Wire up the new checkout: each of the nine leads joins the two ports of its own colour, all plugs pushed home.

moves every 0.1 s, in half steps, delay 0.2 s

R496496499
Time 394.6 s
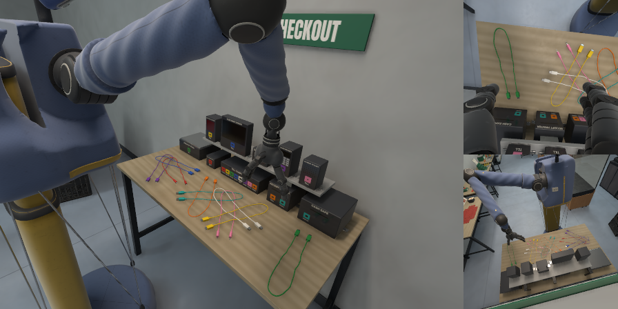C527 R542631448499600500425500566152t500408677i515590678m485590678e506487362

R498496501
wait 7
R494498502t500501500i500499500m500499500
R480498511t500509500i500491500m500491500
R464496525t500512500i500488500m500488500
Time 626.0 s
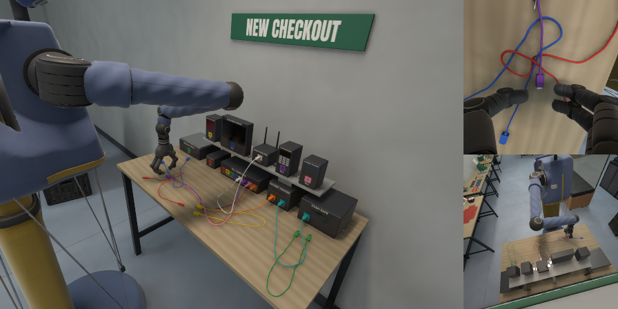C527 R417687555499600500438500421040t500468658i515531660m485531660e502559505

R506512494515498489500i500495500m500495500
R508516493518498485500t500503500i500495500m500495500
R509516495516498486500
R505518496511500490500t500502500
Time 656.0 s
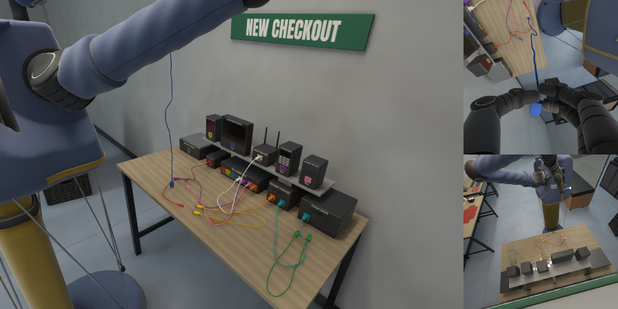C527 R436519530462588527415477453001t500485659i515504660m485513661e509472406

hold
hold
hold
hold
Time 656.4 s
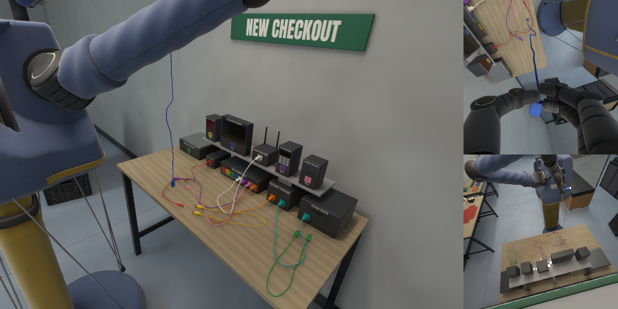C527 R436519530462588527415477453001t500485659i515504660m485513661e509472406

hold
hold
hold
hold
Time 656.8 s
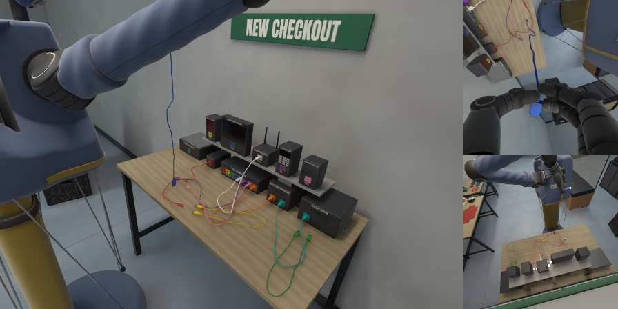C527 R436519530462588527415477453001t500485659i515504660m485513661e509472406

hold
hold
hold
hold
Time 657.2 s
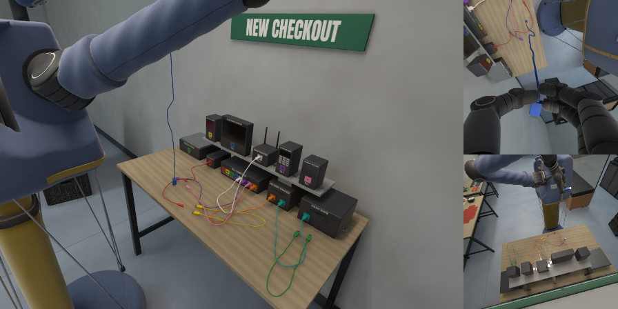C527 R436519530462588527415477453001t500485659i515504660m485513661e509472406

hold
hold
hold
hold
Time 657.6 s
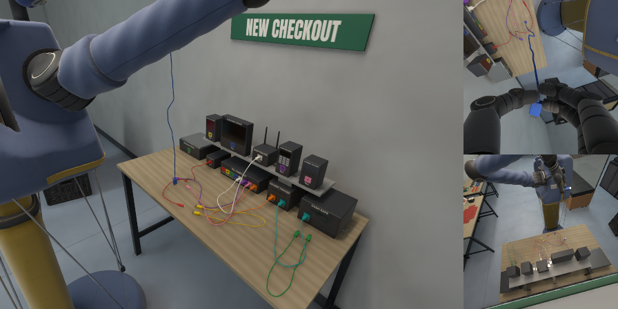C527 R436519530462588527415477453001t500485659i515504660m485513661e509472406

hold
hold
hold
hold
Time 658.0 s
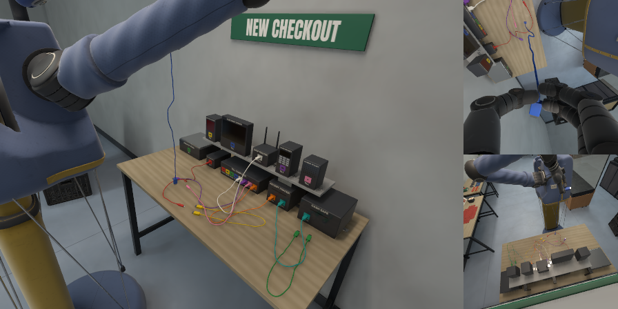C527 R436519530462588527415477453001t500485659i515504660m485513661e509472406

hold
hold
hold
hold
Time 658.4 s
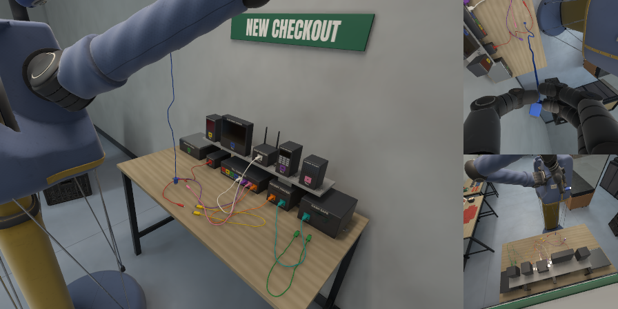C527 R436519530462588527415477453001t500485659i515504660m485513661e509472406

hold
hold
hold
hold
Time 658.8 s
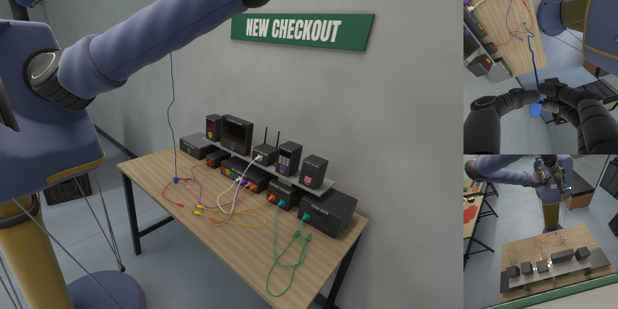C527 R436519530462588527415477453001t500485659i515504660m485513661e509472406

hold
hold
hold
hold
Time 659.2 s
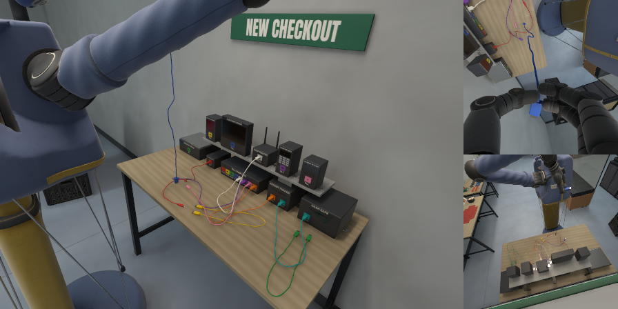C527 R436519530462588527415477453001t500485659i515504660m485513661e509472406

hold
hold
hold
hold
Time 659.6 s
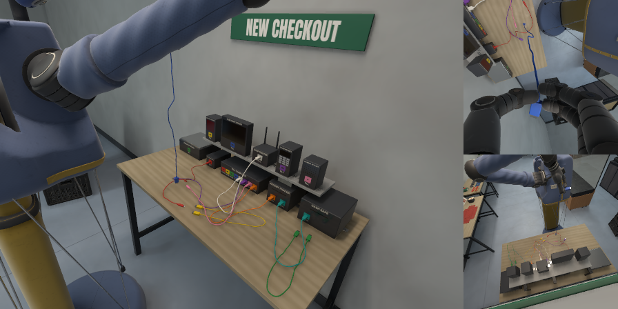C527 R436519530462588527415477453001t500485659i515504660m485513661e509472406

hold
hold
hold
hold
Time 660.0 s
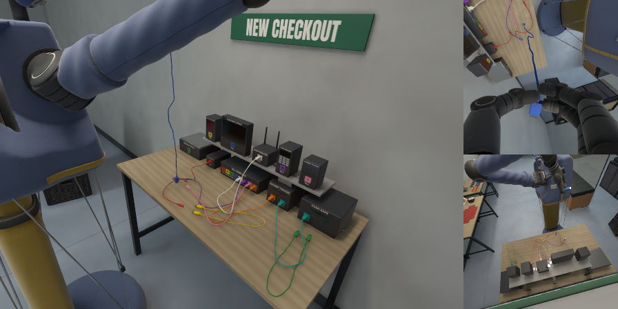C527 R436519530462588527415477453001t500485659i515504660m485513661e509472406

hold
hold
R474496542
R453498585498498501500e496474588
R443500608e489468607
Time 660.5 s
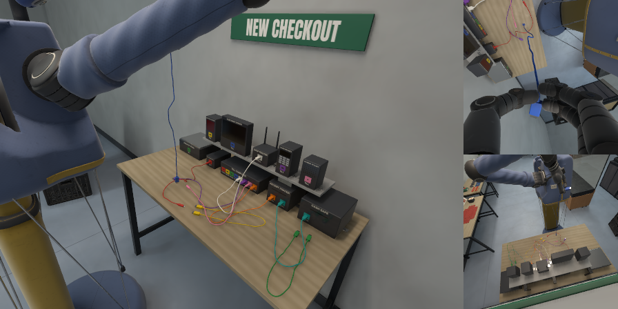C527 R434518532461588527415477453001t500485659i515504660m485513661e509470410

R443498606i500498499e489476599
R443496599t500504498e487480595
R446496592i500497499m500495498e482482592
R447498594t500505497i500497498e479484596
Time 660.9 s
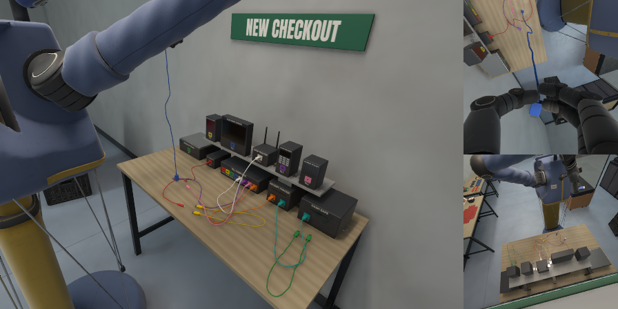C527 R422519556461589524415476453001t500485659i515504660m485513661e505463435

R444498599t500506497m500494497e474486599
R446498603i500497498e470488599
R446498603e466490594
R445502601e463492592
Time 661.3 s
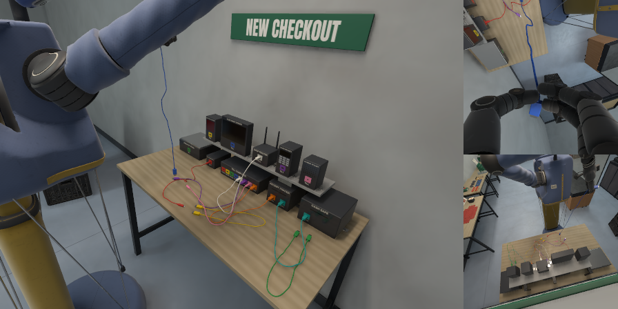C527 R412519576461589525415476453000t500486659i515504660m485513661e498458458

R444506599e462496593
R444514599e460502594
R444524599e460510594
R445542601e460520596
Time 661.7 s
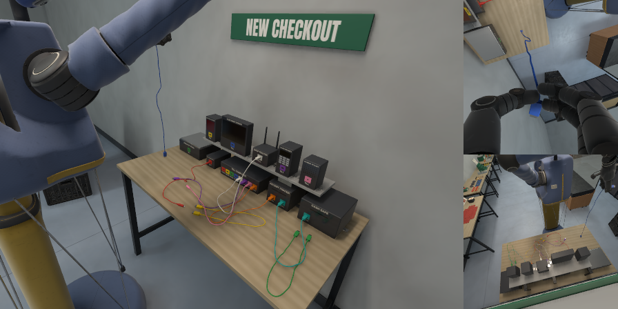C527 R400521598461589524415476453000t500486659i515504660m485513661e488456479

R451560594503502501500e467532591
R472572556501508502500
R500578513497514503500
R526580483497516503500
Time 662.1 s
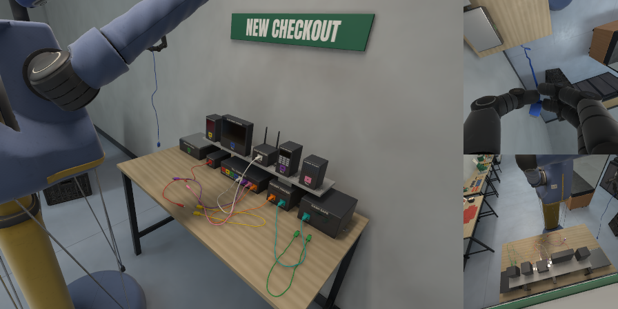C527 R391533617461589525414475455000t500486659i515503660m485513661e480461497

R543580471495514504500t500505497e547552484
R561586463492514501500t500504498i500499499m500496498e547544476
R572592457490514495500t500503498e544540473
R577590453487514494500e542538469
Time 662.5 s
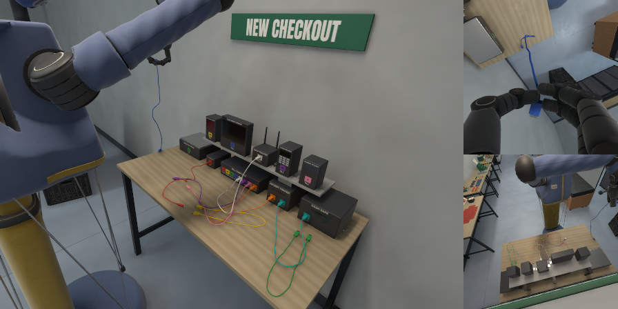C527 R401552611462589525410471466000t500486659i515504660m485513661e490471495

R583588451487516494500t500504498e542538463
R584586449487516494500i500498499m500495498e542534461
R585586444489514493500t500505497e540536461
R583586445489514493500i500497499e537536460
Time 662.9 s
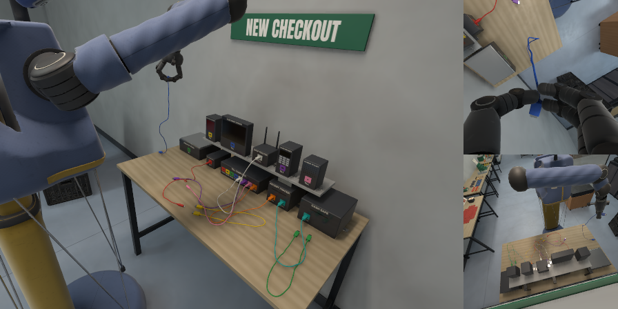C527 R419572601468593521406473479000t500486659i515504660m485513661e499479486

R580584444489516493500t500506496i500497498m500494497e533536461
R582584443489516491500t500506497e532536462
R582586441489516491500e532538462
R579586440489516493500e530540463
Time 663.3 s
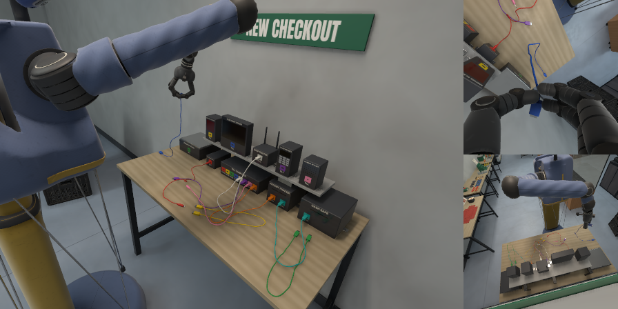C527 R438591588475595517403476492000t500486659i515503659m485513661e508487477

R578584438489516493500e529538461
R578586436489514491500e528542463
R576586437491514491500e525540462
R573586435491516491500e525540460
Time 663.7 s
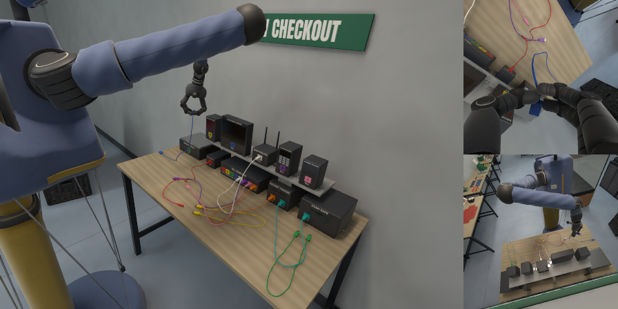C527 R457610575481597512402480504000t500486659i515503659m485513661e514495468

R571584434491516492500t500505497e523542461
R571586430491516491500t500506497e524544458
R569586428492516490500e520542459
R566590427492516490500
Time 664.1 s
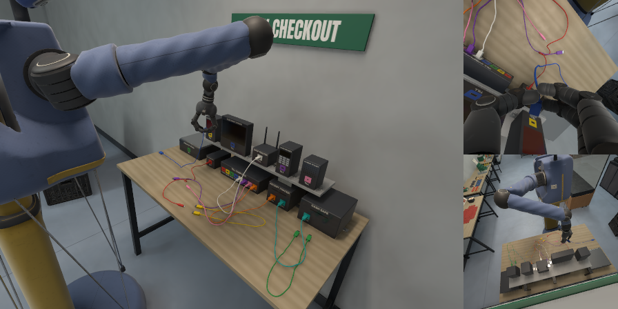C527 R473630560487599507402486517000t500486659i515503659m485513661e519504459

R564592428492516490500
R559592432492516490500e515548470
R554598434492516490500e512550479
R547606440492516490500e512562485
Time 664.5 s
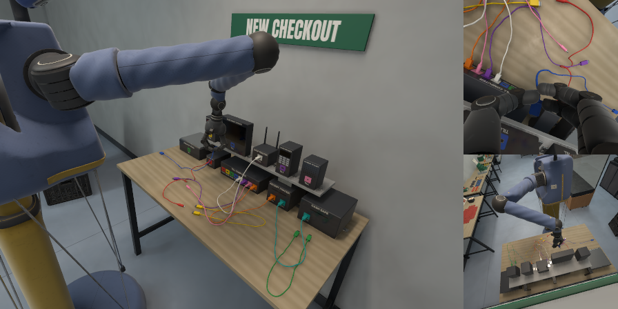C527 R488651545494600503405494529000t500486659i515503659m485513661e523514451

R540610449495516491500e511566488
R532606468498518494500e506566500
R524590490501516497500
R520566508501516497500e503566503
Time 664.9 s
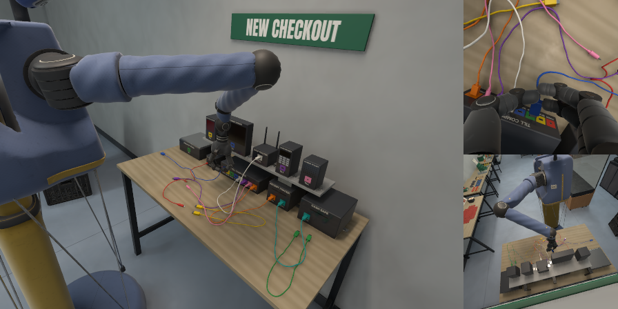C527 R498675534499600499409500541000t500486659i515503659m485513661e525527449

R516550516501516497500e502568506
R511532515499516492500e497550518
R509518514497516486500
R505508515495516485500
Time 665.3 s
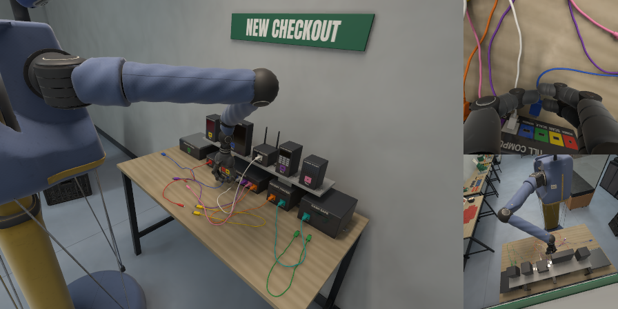C527 R503687536502600499415502552000t500486659i515503659m485513661e525539451

R510500516495516485500t500504497i500498499m500495497
R509500514t500503498i500499500m500496498
R508498510499502496500
R504496505499500498500
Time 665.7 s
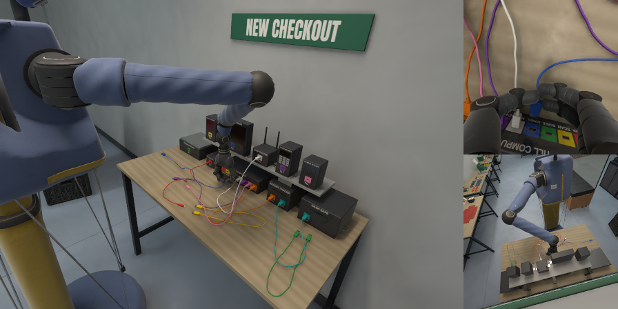C527 R505689539510599495421511560000t500486659i515503660m485513661e524541459

hold
hold
hold
hold
hold
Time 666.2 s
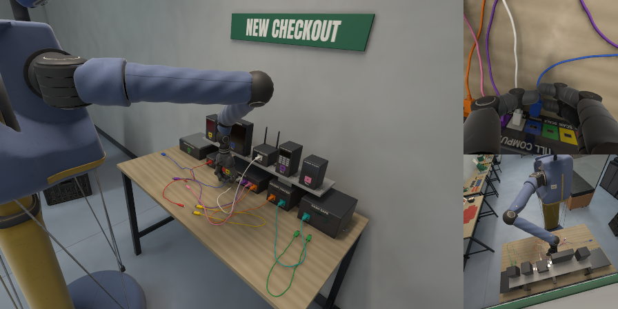C527 R506689540511599495421512560000t500486659i515504660m485513661e523541460

R500496500
hold
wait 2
R503490509494496494500
R509486520488492489500
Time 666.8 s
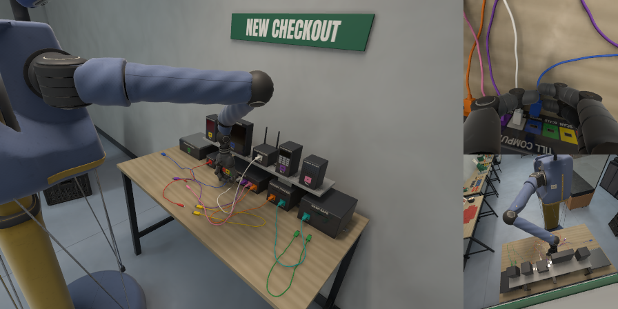C527 R506689540511599495421512560000t500486659i515504660m485513661e524541460

R509492520491492491500
R506500513
R508504504499500498500
R508504504
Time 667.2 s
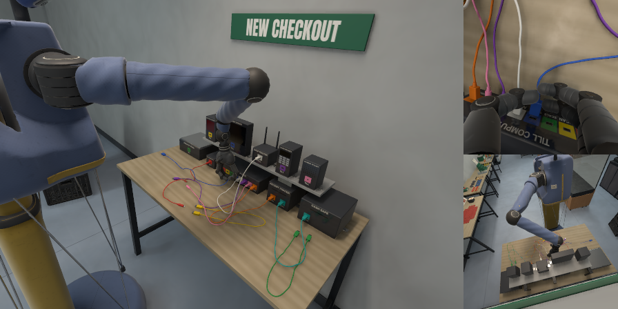C527 R509688543517598490419520556000t500486659i515504660m485513661e521539468

hold
R499496504
hold
hold
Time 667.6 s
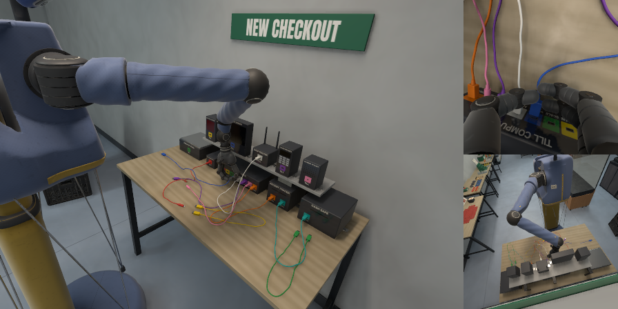C527 R510689544517598490419520556000t500486659i515504660m485513661e521540469

R501498502t500504498i500498499m500495498
hold
Rt500505497i500497498
Rm500494497
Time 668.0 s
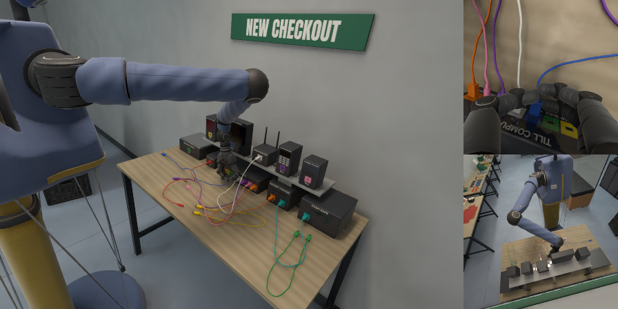C527 R510689544517598490419520556000t500486659i515504660m485513661e521540469

Rt500507496i500496497m500493497
R501494504t500511494i500493496m500490495
R504494507t500512493i500492495m500488494
R508494510
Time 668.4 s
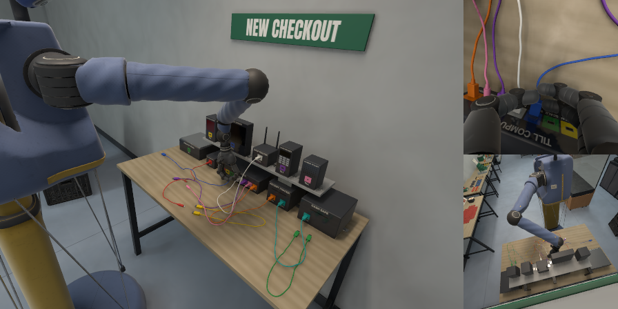C527 R510688544517598490419520556000t500487659i515503660m485513661e521540470

R510494511t500512493i500492495
R511492515e498496507
R514494516m500487493e497498509
R514494516e499498511
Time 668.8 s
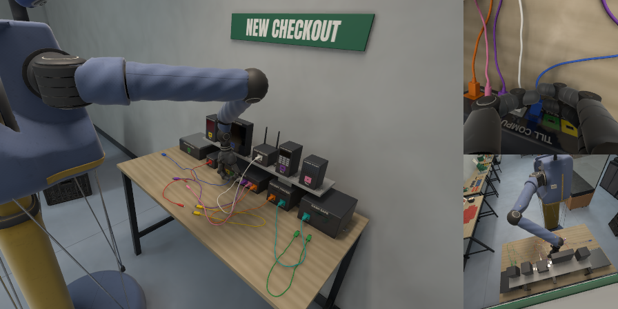C527 R510688545517598490419520556000t500487659i515503659m485514661e521540470

R510496511
hold
hold
hold
